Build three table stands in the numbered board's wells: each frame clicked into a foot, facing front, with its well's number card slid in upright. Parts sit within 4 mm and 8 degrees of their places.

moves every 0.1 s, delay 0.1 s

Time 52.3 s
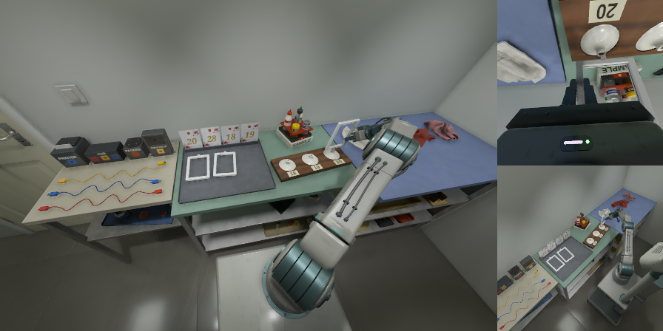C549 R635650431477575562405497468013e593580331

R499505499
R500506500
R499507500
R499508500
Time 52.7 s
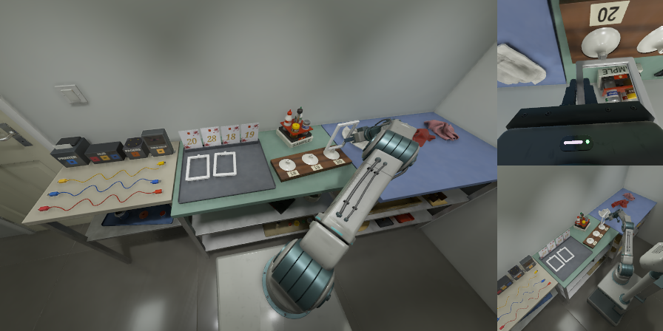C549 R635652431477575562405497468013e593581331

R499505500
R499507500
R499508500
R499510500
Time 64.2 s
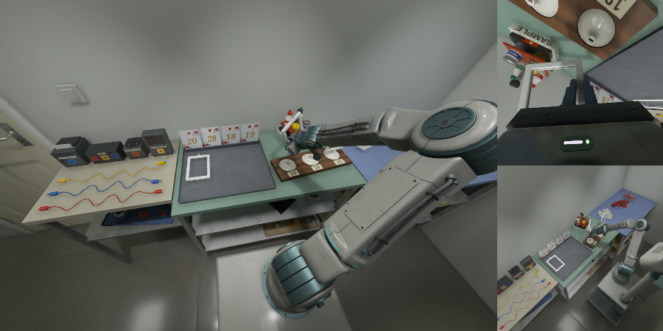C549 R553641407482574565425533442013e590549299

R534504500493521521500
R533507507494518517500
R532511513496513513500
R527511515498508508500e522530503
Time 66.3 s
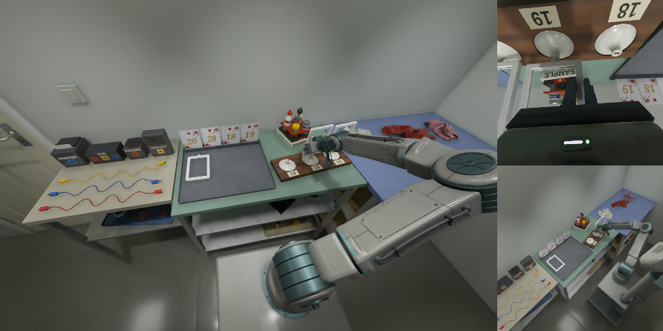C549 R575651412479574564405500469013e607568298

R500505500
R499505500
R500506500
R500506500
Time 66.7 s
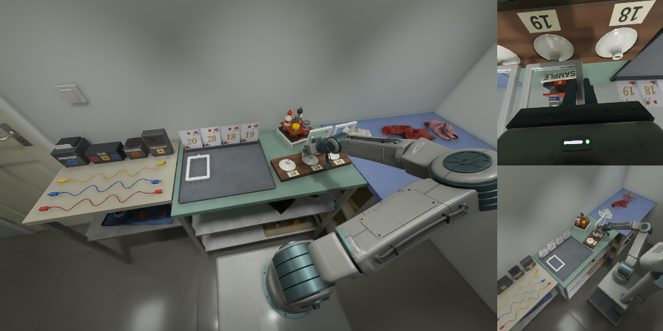C549 R575653412479574564405500469013e607568299

R500507499
R501509500
R501511500
R500501501500500500500
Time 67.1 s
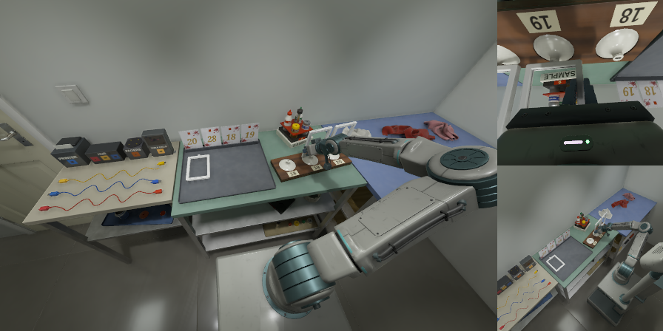C548 R575653412480573565405501469013e606567300

R501500501499500501500
R501501501
hold
hold
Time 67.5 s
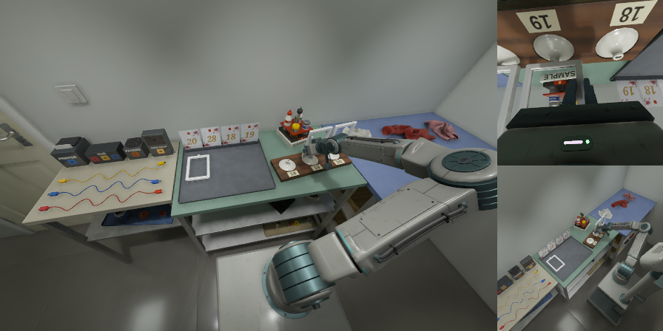C549 R575653412479574564405500469013e607568299

hold
R500498499499500500500
R500496499
hold
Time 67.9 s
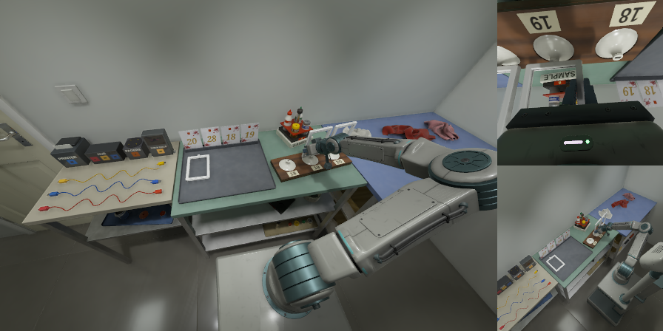C549 R575652411479574564405499469013e607568298

hold
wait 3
R500501500
R500503500
hold
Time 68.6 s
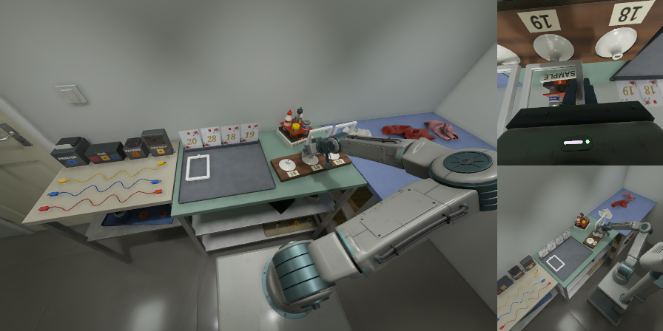C549 R575653412479574564405500469013e607568299

hold
hold
R500500500500500500517
hold
hold
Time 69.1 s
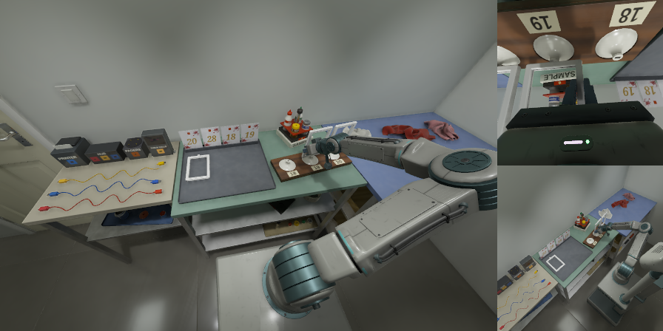C549 R575653412479574564405500469029e607568299

hold
R502498496
R504494488
R504490481
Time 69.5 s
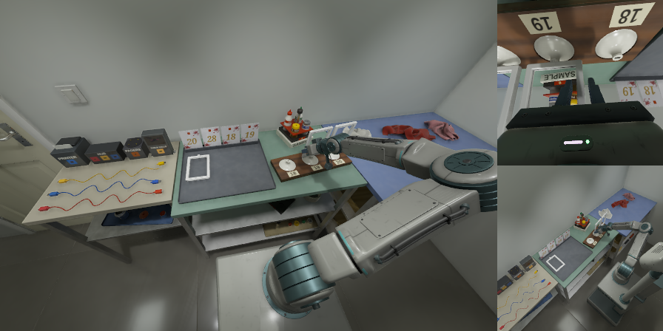C549 R576652409479574564405500469030e607567296

R501487479500499499500
R492484481501497497500
R482480483502495495500
R473476485503491492500e485476488
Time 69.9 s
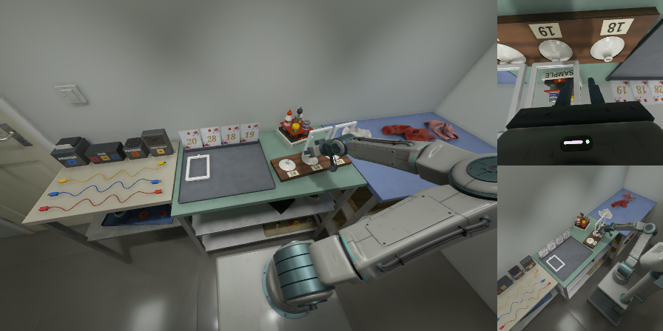C549 R573645401480574564406504466030e604560289

R469475486504487488500
R468476486505484486500
R466476486506482484500
R466478487506483484500
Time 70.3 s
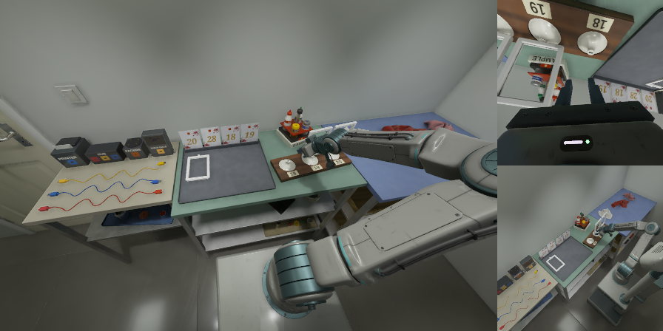C549 R559635395480573565419525447030e596549284

R468481490505484485500
R469484492505485486500e482485495
R469486492505485486500e481486496
R467487492505484486500e476483498
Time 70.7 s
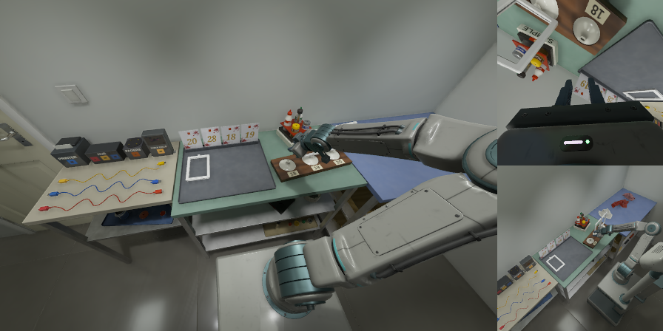C549 R546627391481572566440545434030e585540282

R465488494504485486500e473482500
R466490495504486486500e471483502
R467492496504486487500e471484503
R466494497505486487500e470485504
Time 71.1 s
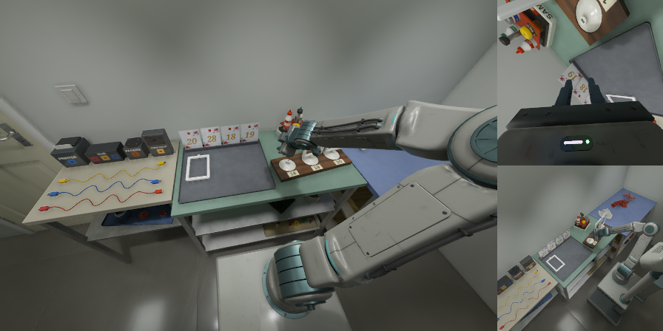C549 R531623389482572567466559427030e573533283

R465496498505485486500e469487506
R464498500504485486500
R465499501504486486500
R465501503505486486500
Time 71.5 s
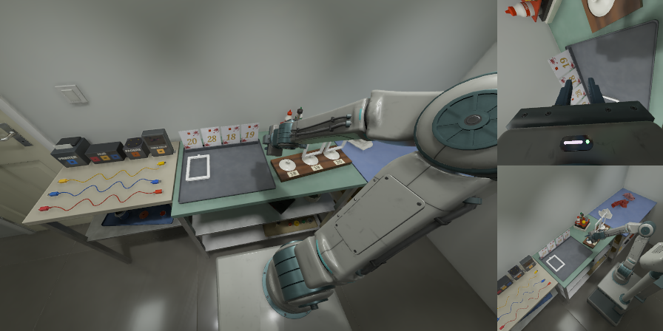C549 R517622389482571568495568427030e561529286

R465503503505486486500
R466506505504486486500
R467507506504486486500
R466509507504485485500
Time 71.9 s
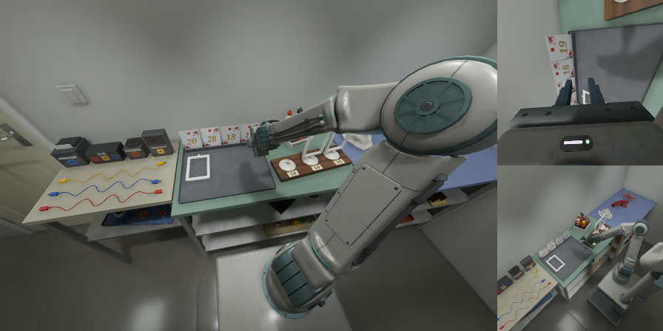C549 R502624391483571569524571433030e556529296

R464512508505484484500
R462514510505484483500
R461517511505483483500
R461519512505483482500e485520544
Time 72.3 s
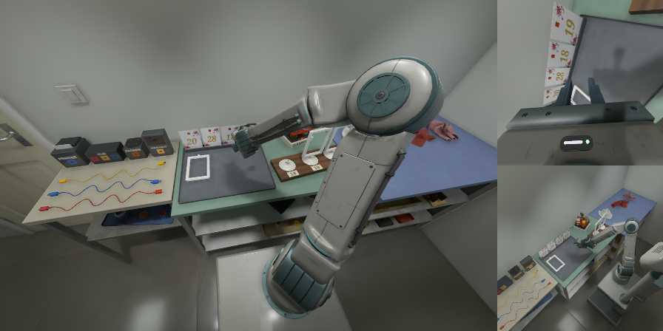C549 R486630395484570570555565448030e551535312

R462521513505483481500
R463522514505482481500
R465522515505482482500
R467523515505483482500
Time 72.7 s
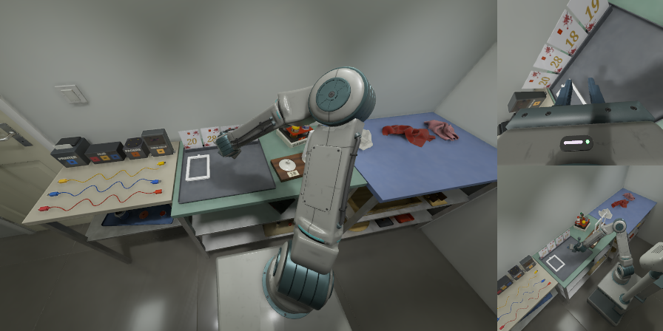C549 R471639401485569571582549470030e542544329

R467525516505483481500
R466527517505482480500
R466529518505482480500e468529527
R466531519505482481500e467532525
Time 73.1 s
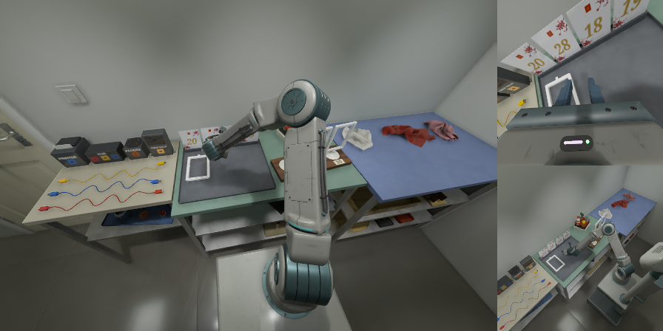C549 R456651408487568572597523496030e528555341

R466533520505483482500e465534523
R470534518504487485500e468533519
R478533513502492491500e475531516
R487529508501496496500e485526512
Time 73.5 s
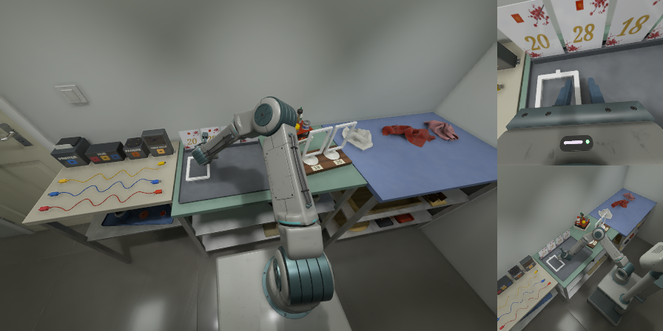C549 R444665415488567573599502515030e515569349

R494523504
R498515501
R499506500
R500501500500500500500
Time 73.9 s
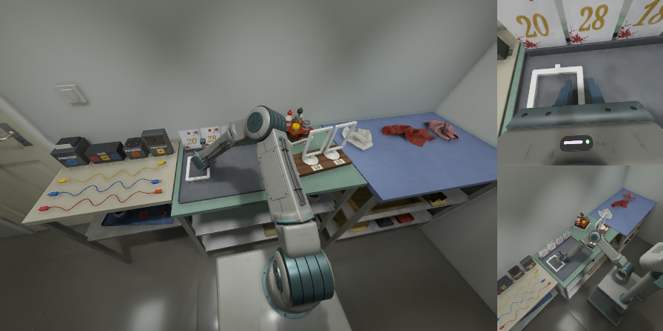C549 R442672416487567573599500517030e512575352

hold
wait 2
R501505499
R501510498
R501511498
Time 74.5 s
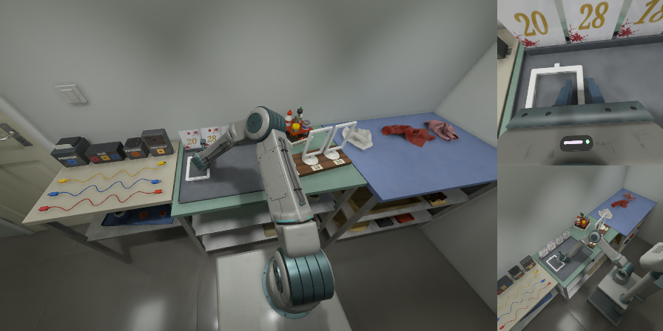C549 R442674416487567573599500517030e512576352

R500508499
R500507499
R500506500
hold
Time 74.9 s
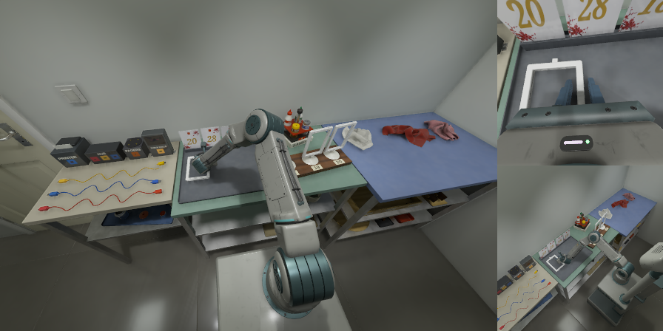C549 R442678416488567573599500517030e511578353

hold
hold
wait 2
R500500500501501500470
hold
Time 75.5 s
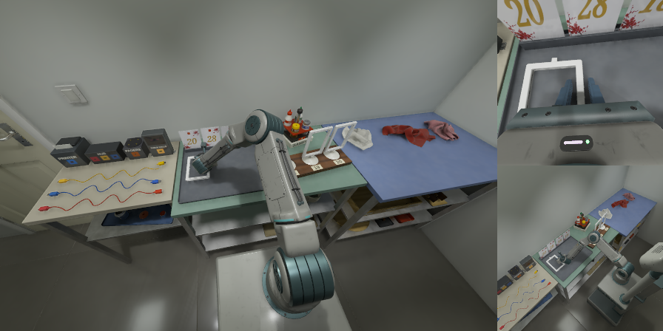C549 R442678416488567573599500516025e511578353

R500500500500500500500
hold
R500495500
R501486500
R504477499499502502500
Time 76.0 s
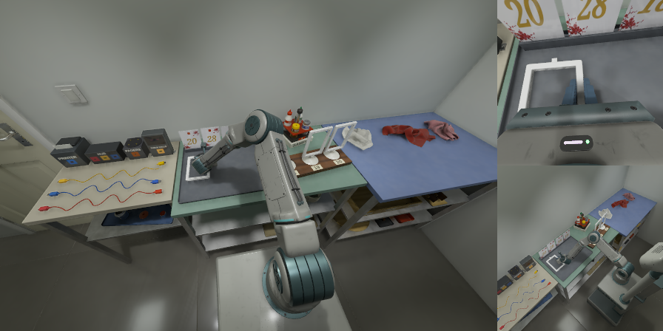C549 R442676416488567573599500516013e511576352

R508471498499505505500e515480493
R515473498498508510500
R523481497497512515500
R528488496496516518500
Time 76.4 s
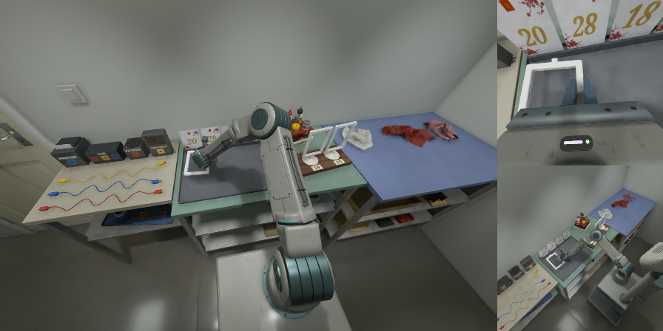C549 R447666415487567573599511507013e520569350

R531491496495519521500
R532492495494520523500
R533491495495520523500e540497498
R532491495495521523500
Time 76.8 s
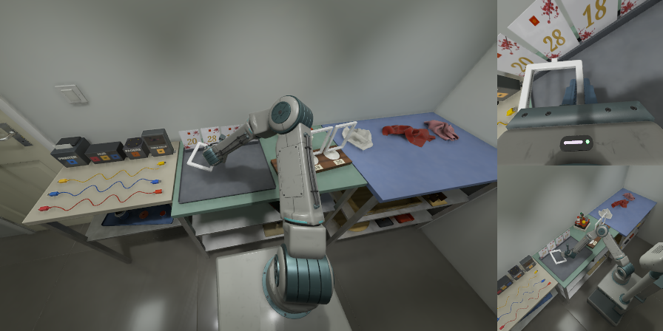C549 R460662413486568572589540479013e535566349

R532492495494521523500
R532491495494521523500
R533491495494521522500
R533491496494521522500e541502490
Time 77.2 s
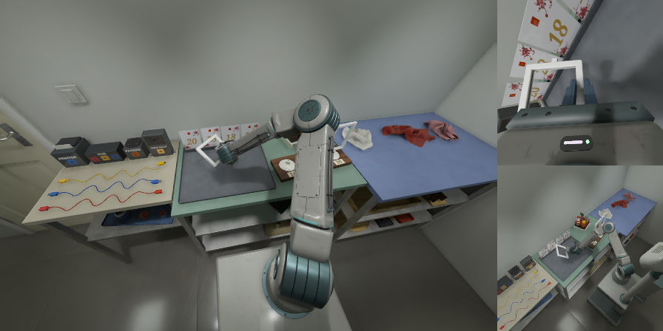C549 R474658411485569571561563451013e551565345

R532492496494521522500
R533492495494521523500
R532491495494521522500
R532491495494521522500
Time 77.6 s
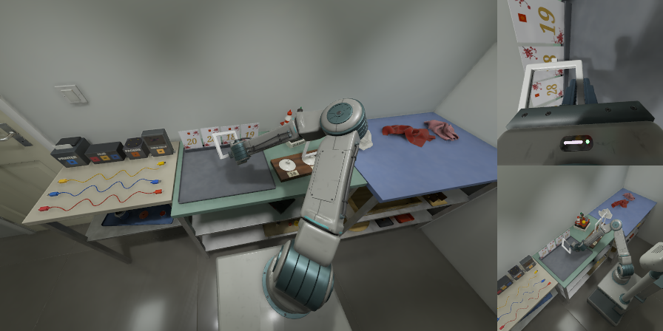C549 R488655409484570569520571432013e568566340

R532491495494521522500
R532491495494521522500e539510481
R532491495494521521500e537511480
R532492496494522521500
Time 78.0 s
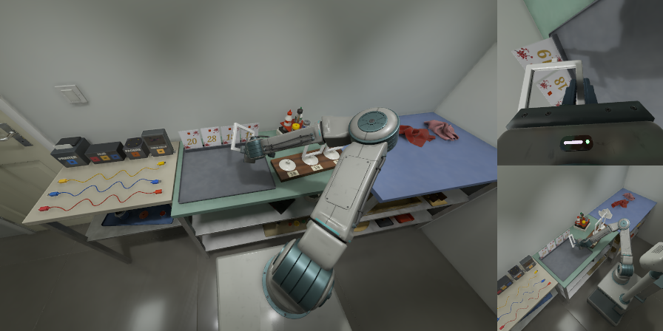C549 R501651407483571568476564427013e584569332

R532492495493522521500
R533491495493522521500
R533491495493522521500
R532492495493522521500
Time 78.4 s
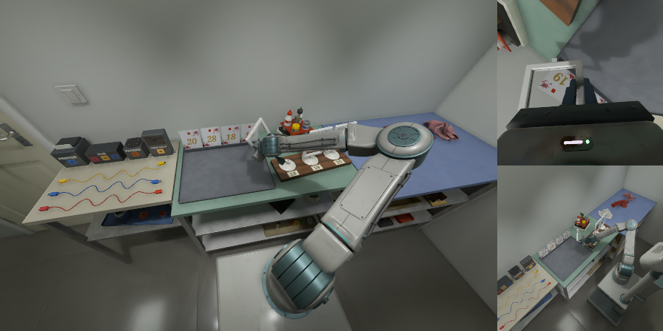C549 R515647405482573566436543436013e597573321

R532491495494521521500e527514473
R532491495494521520500e526514472
R534491495494520519500e522512472
R532495496495516515500
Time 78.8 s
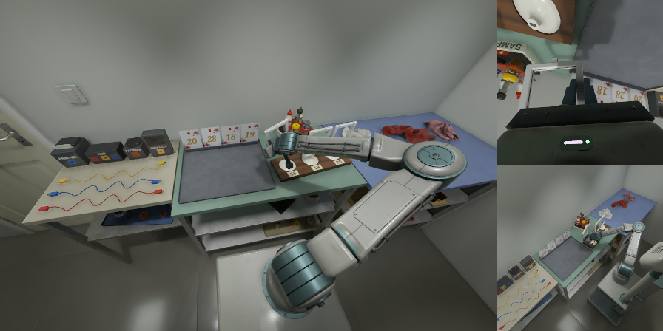C549 R529643402481573565410514458013e608578309

R529501498496510510500
R523508500498506505500
R516512502
R509511502
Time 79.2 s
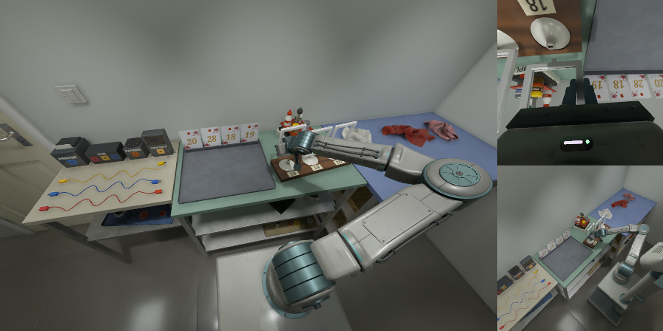C549 R540645402480574565404499471013e613582303

hold
R501501500
hold
hold
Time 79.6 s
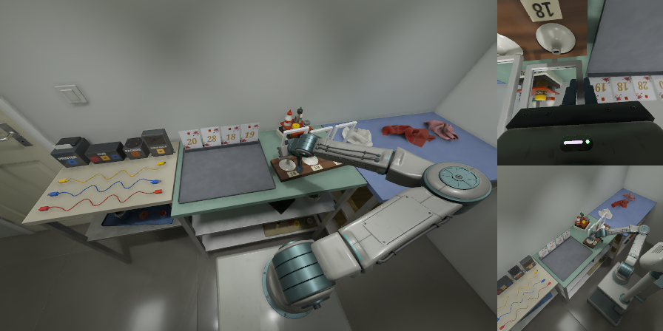C549 R542647402480574565404500471013e613583303

hold
R499500499
R499501498
R499502498
R499503498
R499503498
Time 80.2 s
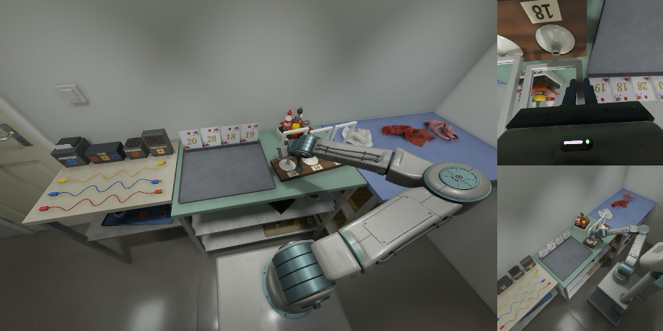C549 R541648402480574565404500471013e613583303

R499503497
R499504498
R500505499
R500506500
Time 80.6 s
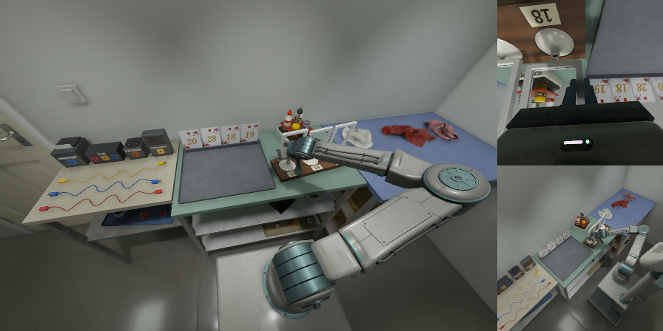C549 R541649401480574565404500471013e614584303

R500506499
R499505499
R500505500
R500505500
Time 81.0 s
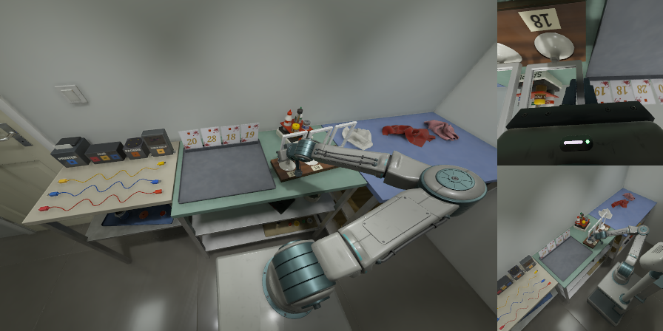C549 R541652400480574565404500471013e614586304

R500506500
R500506500
R500506500
R500508500
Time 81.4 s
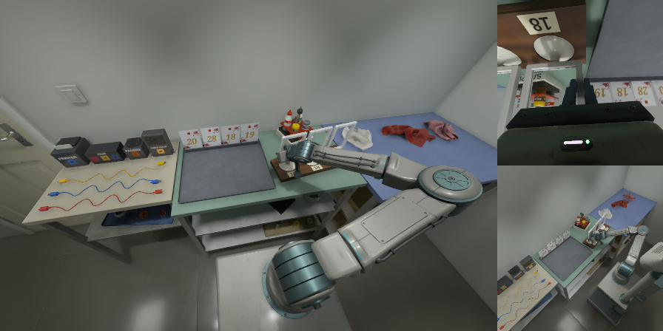C548 R541654401481574565404500471013e614587305

R500509500
R501512501e503512502
R501500501499500501500e500499499
hold
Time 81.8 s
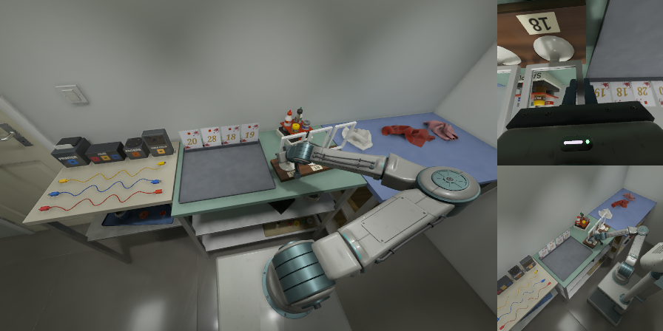C548 R541654401481573566404501471013e615588305

hold
hold
hold
hold
R500498500
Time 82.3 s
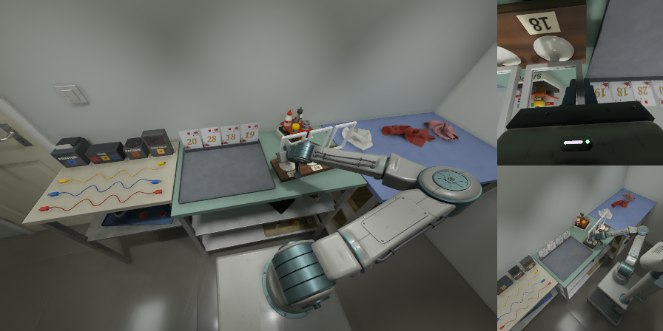C549 R541654401480573565404500471013e614588304

R500496500
hold
hold
hold
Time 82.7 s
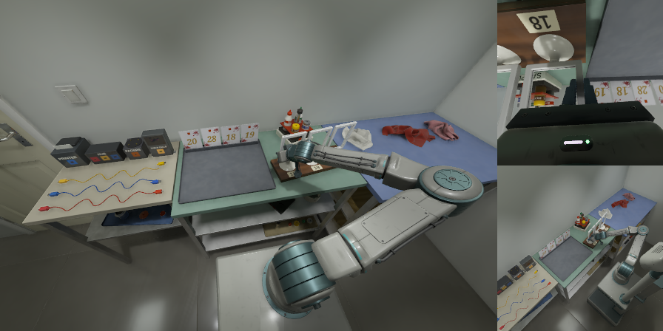C549 R541653401480573565404500471013e614587304

hold
hold
R500501500
R500503500
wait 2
R500500499
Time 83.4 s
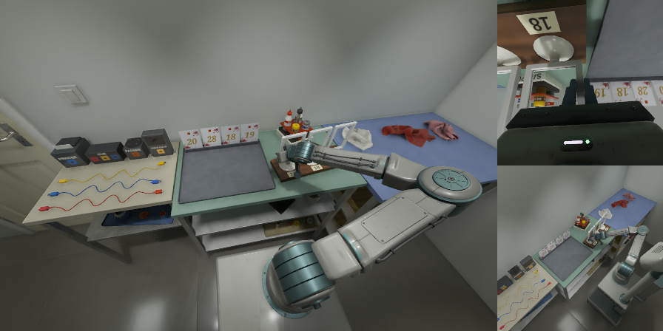C549 R541654401480573565404500471013e614587304

hold
R500500500499500500515
hold
hold
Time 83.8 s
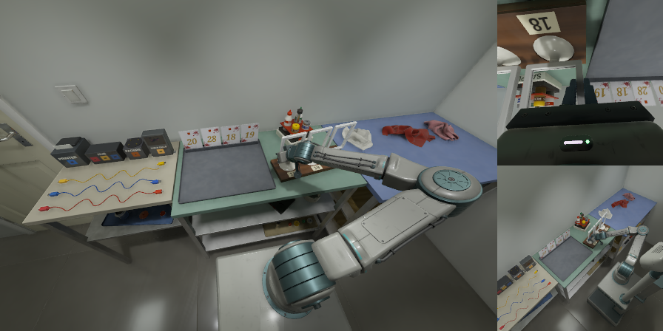C549 R541654401480574564404500471028e614587304

hold
R501499498
R503497492
R504493485
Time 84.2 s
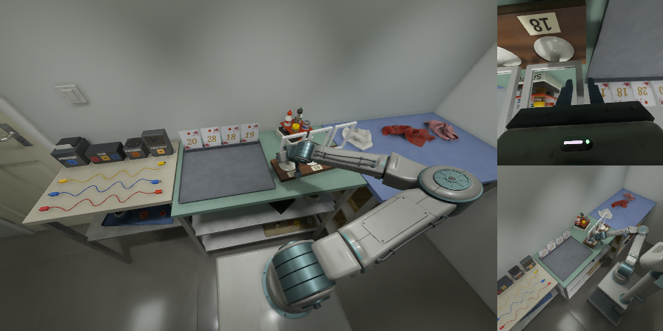C549 R541653399480574564404500471028e614586303

R504492482499501501500
R502492483498503502500
R494494489496505503500
R486495494493508505500
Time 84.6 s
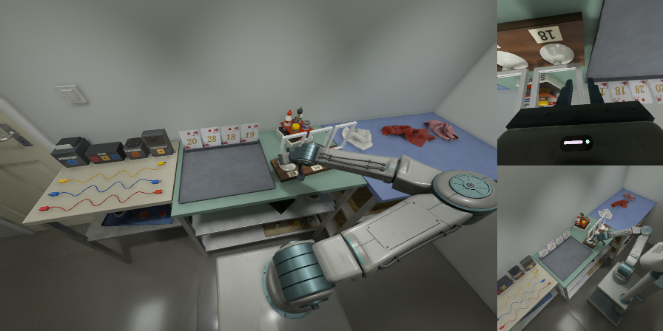C548 R541650393481575563403496475028e615583298

R476494497489514508500
R470493498486520511500
R467493499484523512500
R467493500484523511500e476491535
